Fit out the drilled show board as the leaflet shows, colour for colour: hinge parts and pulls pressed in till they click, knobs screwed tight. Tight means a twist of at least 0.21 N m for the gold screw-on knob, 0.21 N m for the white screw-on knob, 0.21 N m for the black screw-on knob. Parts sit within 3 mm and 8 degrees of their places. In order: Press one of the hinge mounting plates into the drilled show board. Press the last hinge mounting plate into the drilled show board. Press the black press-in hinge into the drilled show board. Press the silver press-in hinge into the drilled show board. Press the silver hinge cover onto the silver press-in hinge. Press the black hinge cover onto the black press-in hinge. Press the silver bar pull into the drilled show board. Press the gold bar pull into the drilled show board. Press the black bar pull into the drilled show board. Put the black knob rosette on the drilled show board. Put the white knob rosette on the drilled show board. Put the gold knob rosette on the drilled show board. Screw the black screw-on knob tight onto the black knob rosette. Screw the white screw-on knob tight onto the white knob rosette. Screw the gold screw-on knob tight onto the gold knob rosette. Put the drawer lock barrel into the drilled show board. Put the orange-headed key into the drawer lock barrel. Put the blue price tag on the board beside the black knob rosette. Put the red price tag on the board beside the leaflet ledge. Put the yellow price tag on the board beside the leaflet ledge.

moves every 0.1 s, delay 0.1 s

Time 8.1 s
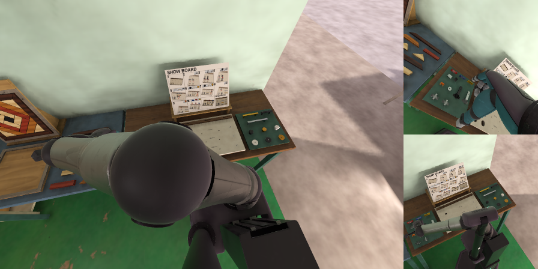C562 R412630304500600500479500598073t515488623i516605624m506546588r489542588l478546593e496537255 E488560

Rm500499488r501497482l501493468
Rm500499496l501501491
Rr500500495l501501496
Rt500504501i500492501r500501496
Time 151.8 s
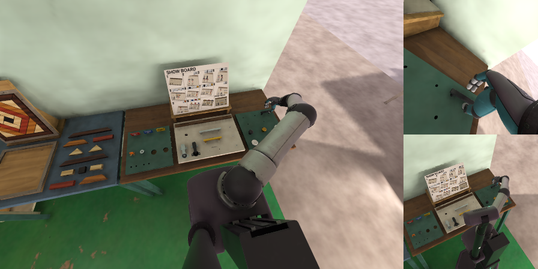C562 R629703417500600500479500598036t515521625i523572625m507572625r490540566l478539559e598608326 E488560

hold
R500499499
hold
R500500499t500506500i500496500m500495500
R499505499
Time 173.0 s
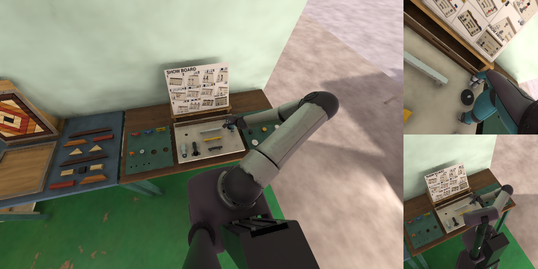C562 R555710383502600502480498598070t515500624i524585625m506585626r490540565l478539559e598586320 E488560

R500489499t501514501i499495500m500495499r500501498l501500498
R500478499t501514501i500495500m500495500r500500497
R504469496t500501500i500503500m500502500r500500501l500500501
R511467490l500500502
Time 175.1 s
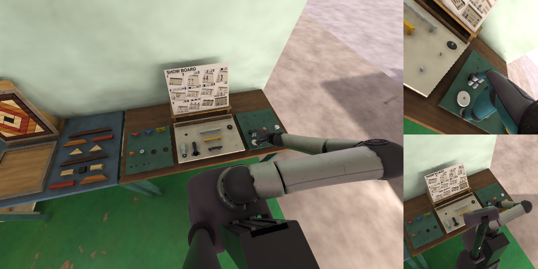C562 R595707353500600500479500598062t515508625i523585625m506585625r491540566l479539559e618585276 E488560

R499512499
R499516499t500505500i500495500m500495500
R499515499t500504500i500495500m500495500
R498511499t500504500i500495500m500494500
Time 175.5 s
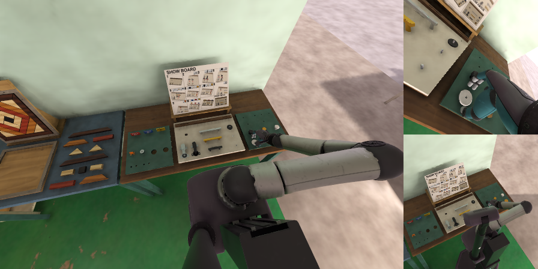C562 R595712353500600500479500598051t515513625i523580625m506579625r491540566l479539559e619589276 E488560

R499507499t500504500i500495500m500495500
Rt500504500i500495500m500495500
Rt500504500i500495500m500495500
Rt500504500i500495500m500495500
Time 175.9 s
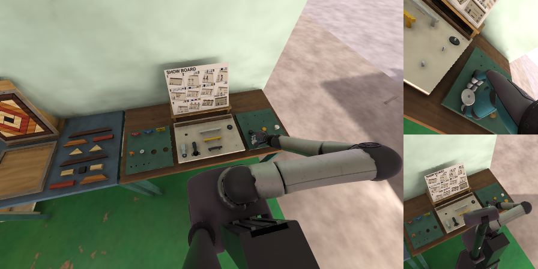C562 R595714353500600500479500598040t515518625i523573625m506573626r491540566l479539559e619591276 E488560

Rt500505500i500495500m500495500
Rt499500500i500495500m500500499
Rt500503499i500499499m500498499
Rt500507498i500498499m500496498r500500499l500500499
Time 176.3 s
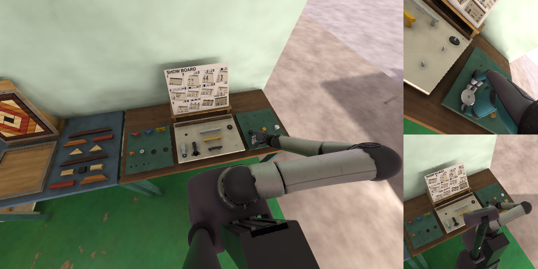C562 R595713353500600500479500598038t515518625i524570626m506571625r491540566l479539559e619591276 E488560

Rt501512498i500497499m500494499r500500497l500500497
R499498500t501509499m500495499
R499495500r500500497
R499486500r499500497l501501498
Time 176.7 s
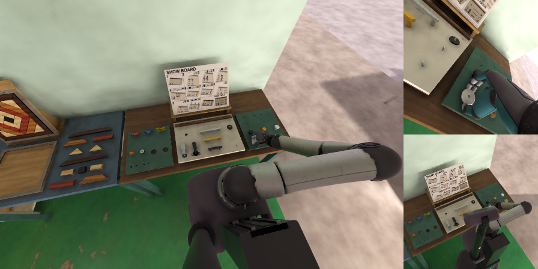C562 R595713353500600500479500598036t515520624i524570625m506571625r491540563l479539557e619591276 E488560

R498476500l501501498
R494468501r500500497l501501498
R488465503r500501497l500500498
R478469506
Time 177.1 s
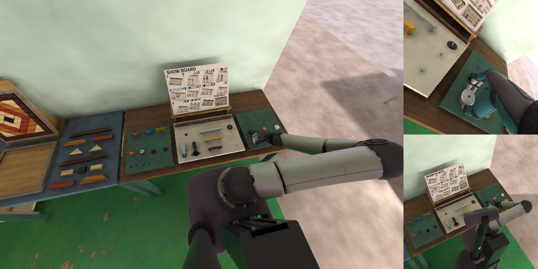C562 R594705354500600500479500598036t515520624i524570625m506571625r490540559l479540554e617582276 E488560

R467475509r500501498l500500498
R455484513e486480529
R447491516
R441499517r499501499l500501499
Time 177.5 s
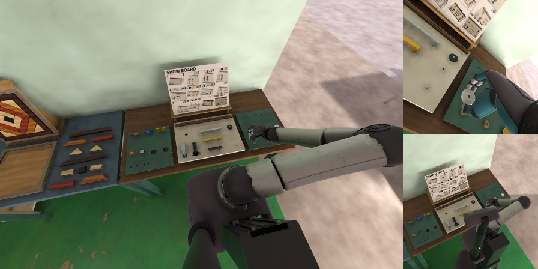C562 R582698358500600500479500598036t515520624i524570625m506571625r490541558l479540552e612575284 E488560

R441506517
R446513515
R455517513
R466517509
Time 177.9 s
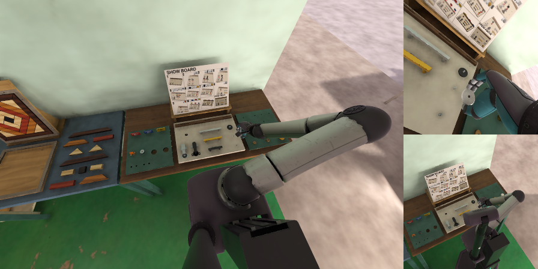C562 R565702363500600500479500598036t516520624i524570625m506571625r490542557l478541552e608578299 E488560

R476514506
R486509503
hold
hold
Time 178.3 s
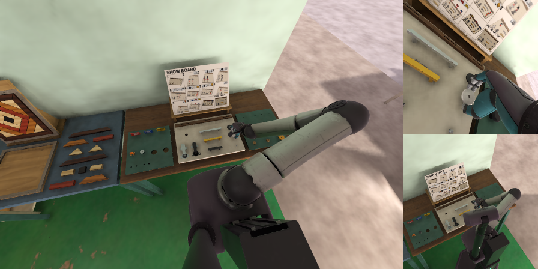C562 R559706364500600500479500598036t516520624i524570625m506571625r490542557l478541552e606582305 E488560

hold
hold
R499502499501500499500
R499503499501501498500
R499504498501501498500
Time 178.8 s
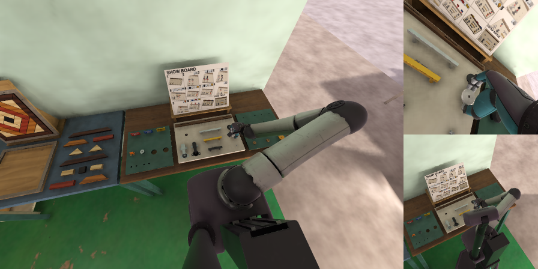C562 R559706364501600500479500598036t516520624i524570625m506571625r490542557l478541552e606582306 E488560

R499503499
R499503499501500499500
R499503499
R500504499e503507499
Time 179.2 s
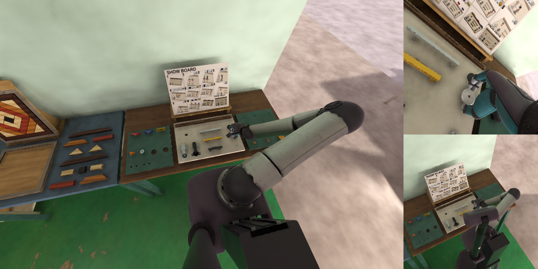C562 R558707364502600501480499598036t516520624i524570625m506571625r490542557l478541552e607584307 E488560

R500504499e503507499
R500505499e503507500
R499505499e503507500
R499506499
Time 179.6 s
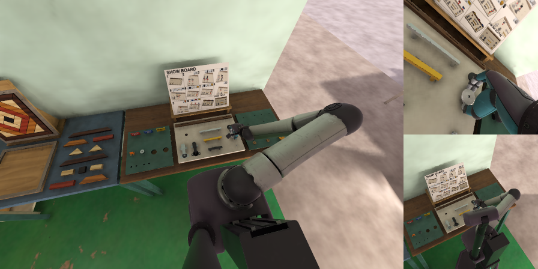C562 R558709364502600501479499598036t516520624i524570625m506571625r490542557l478541552e607586307 E488560

R500505499
R500503499
hold
hold
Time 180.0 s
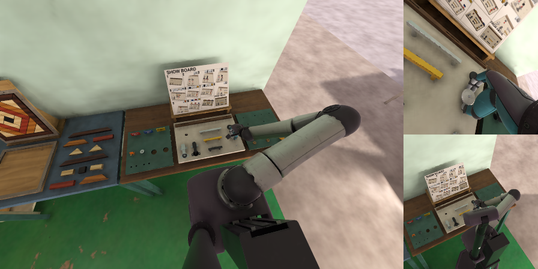C562 R558710364502600501479499598036t516520624i524570625m506571625r490542557l478541552e608588307 E488560

hold
Rt501504500i499498500m500498500
Rt500499500i500499500m500499500
Rt500498500i500502500m500502500
Rt500496500i500504500m500504500
Rt500490500i500512500m500513500r500500502l500500502
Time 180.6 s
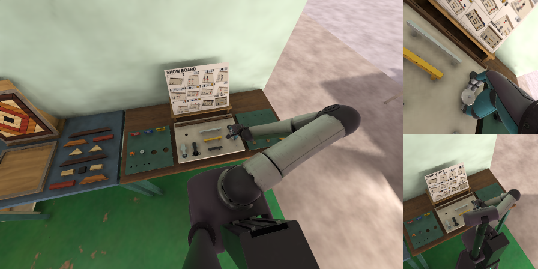C562 R558710364502600501479499598039t515518624i524571625m506572626r490542557l478541552e608588307 E488560

Rt500486500i500513500m500514500r500500504l501498503
Rt500485499m500510499r500499503l501498505
Rt500491499r501497504
Rt500501500r501498504l500500503
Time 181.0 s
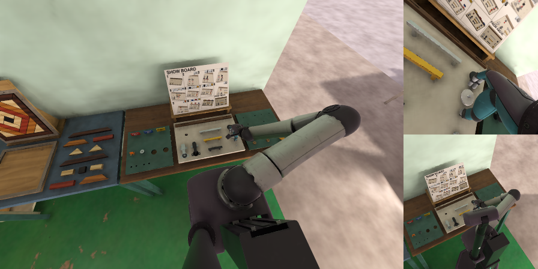C562 R558711364502600501479499598066t516504624i524584625m507585625r490541560l479539556e608588307 E488560

Rt499505500l500500503
R499498499r500500502l500500502
R499497499t500503500r500500502
R500490499l500500501
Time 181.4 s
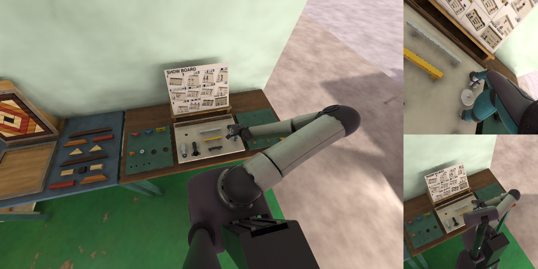C562 R558710364502600501479499598063t515508624i524585625m507586625r491540564l479539559e608587307 E488560

R500478499
R505469499r499501501
R514466499
R529473498
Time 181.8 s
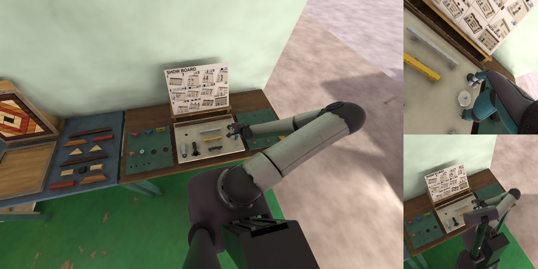C562 R559704364502600501479499598062t515508624i524585625m507586625r490540566l478539560e606579304 E488560

R545483498
R559491498499500501500
R568496498
R573498498
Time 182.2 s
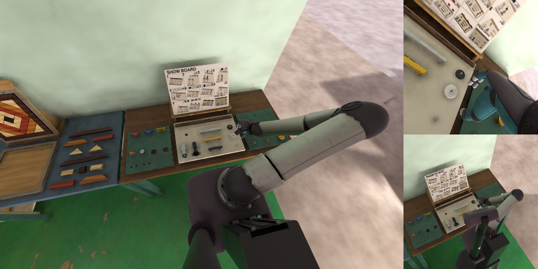C562 R574698364502600501479499598062t515508624i524585625m507586625r490540566l478539560e609574294 E488560

R575499497
R575499497
R575499497500500501500
R575499497e513517476
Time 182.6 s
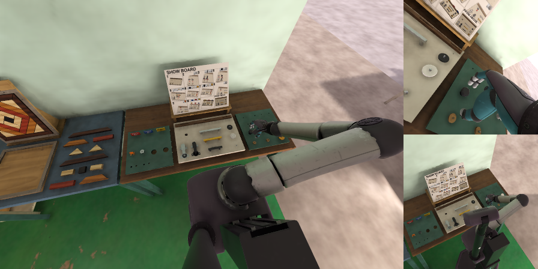C562 R597698364502600501479500598062t515508624i524585625m507586625r490540566l478539560e614578282 E488560

R575500497
R575500498
R575501498500500500500
R570507498
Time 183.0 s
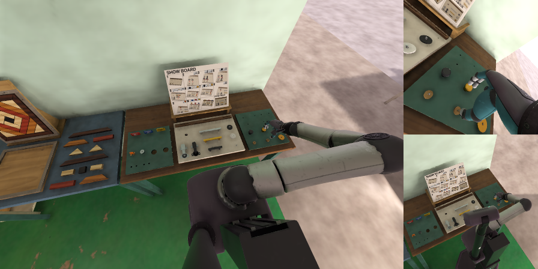C562 R621699364500600500479500598062t515508624i524585625m507586625r490540566l478539560e617585277 E488560

R561516497
R547523497
R532524498500500500500
R519519499
